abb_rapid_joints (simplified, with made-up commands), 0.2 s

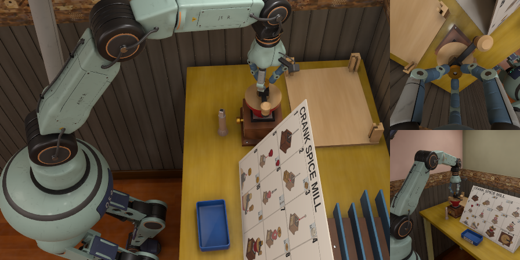R joints -25 24 72 -4 75 -172, 494 230 1013, -1 0 -100, -95 -31 1, 26, tips 0 -20 146, 18 11 147, -19 11 147. Torso joints 184. Base. Camera 484 -588 1925, -14 57 -81, 99 12 -8
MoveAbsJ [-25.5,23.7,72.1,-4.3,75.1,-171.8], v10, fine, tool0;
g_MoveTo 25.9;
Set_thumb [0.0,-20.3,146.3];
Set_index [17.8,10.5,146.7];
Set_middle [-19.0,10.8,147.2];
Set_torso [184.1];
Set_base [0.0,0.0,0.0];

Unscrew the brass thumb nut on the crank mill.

MoveAbsJ [-25.5,23.7,71.7,-4.3,75.5,-171.8], v20, fine, tool0;
g_MoveTo 33.4;
Set_thumb [0.0,-25.3,145.3];
Set_index [21.8,12.5,145.7];
Set_middle [-23.0,12.8,146.2];
